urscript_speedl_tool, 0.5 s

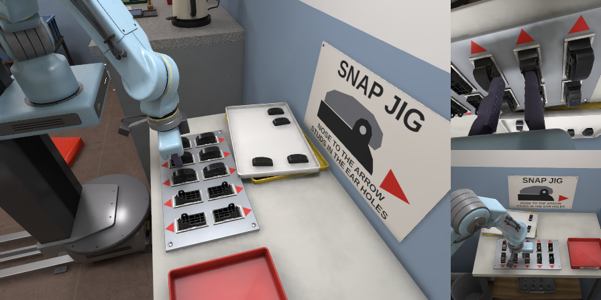R -122 393 422, 9 100 1, -24 1 97, 27. Camera 442, -1 68 74, 100 2 0

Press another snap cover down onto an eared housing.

speedl(in_tool([-0.059, 0.015, -0.041, 0.01, 0.00, 0.00]), a=5)
rq_move(160)
